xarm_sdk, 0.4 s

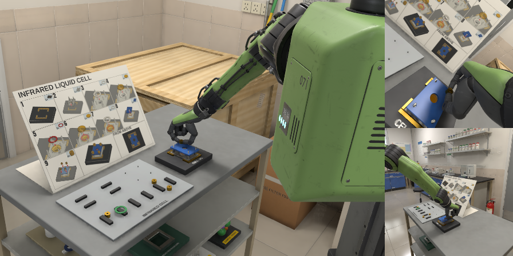R 199 -719 43, 0 0 -100, 84 -55 0, 3, tips 18 33 105, 18 60 108, 7 44 64, -10 41 57. Base. Camera 321 457 658, -12 -90 -42, -99 10 7
arm.set_servo_cartesian([198.7, -718.9, 42.7, 179.9, -0.1, 56.7])
arm.set_gripper_position(30)
arm.move_thumb(17.6, 33.5, 105.4)
arm.move_index(18.0, 60.3, 107.9)
arm.move_middle(6.7, 43.5, 64.3)
arm.move_ring(-9.8, 41.5, 56.7)
base.move(0.0, 0.0, 0.0)

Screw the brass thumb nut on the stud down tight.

arm.set_servo_cartesian([198.8, -719.3, 46.9, 179.6, 0.3, 61.4])
arm.set_gripper_position(0)
arm.move_thumb(17.6, 35.5, 104.9)
arm.move_index(18.5, 56.8, 106.9)
arm.move_middle(6.7, 44.0, 63.4)
arm.move_ring(-9.8, 43.3, 56.2)
